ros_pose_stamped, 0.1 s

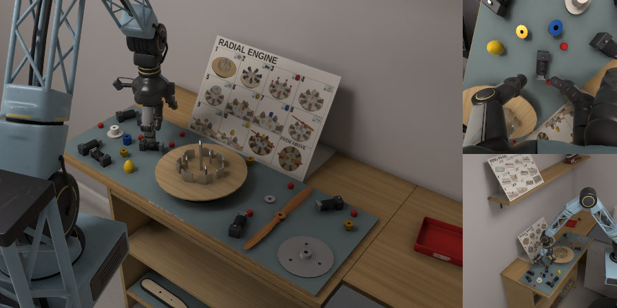R 648 43 985, -1 0 -100, 99 17 -1, 43, tips 0 -37 176, 30 121 160, 0 30 178, -30 121 160. Base. Camera -526 -553 1844, 77 24 -59, 31 -95 1
pose: {position: {x: 0.6485, y: 0.0434, z: 0.9850}, orientation: {x: -0.645, y: -0.765, z: 0.003, w: 0.002}}
gripper: {position: 0.0434}
thumb: {thumb_x: 0.0000, thumb_y: -0.0371, thumb_z: 0.1759}
index: {index_x: 0.0303, index_y: 0.1209, index_z: 0.1604}
middle: {middle_x: 0.0000, middle_y: 0.0296, middle_z: 0.1780}
ring: {ring_x: -0.0303, ring_y: 0.1210, ring_z: 0.1603}
base: {forward: 0.0000, left: 0.0000, turn_left: 0.000}

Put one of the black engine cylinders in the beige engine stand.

pose: {position: {x: 0.6493, y: 0.0480, z: 0.9769}, orientation: {x: -0.655, y: -0.755, z: 0.002, w: 0.001}}
gripper: {position: 0.0387}
thumb: {thumb_x: 0.0000, thumb_y: -0.0361, thumb_z: 0.1759}
index: {index_x: 0.0303, index_y: 0.1246, index_z: 0.1570}
middle: {middle_x: 0.0000, middle_y: 0.0286, middle_z: 0.1780}
ring: {ring_x: -0.0303, ring_y: 0.1246, ring_z: 0.1570}
base: {forward: -0.0002, left: 0.0000, turn_left: 0.000}
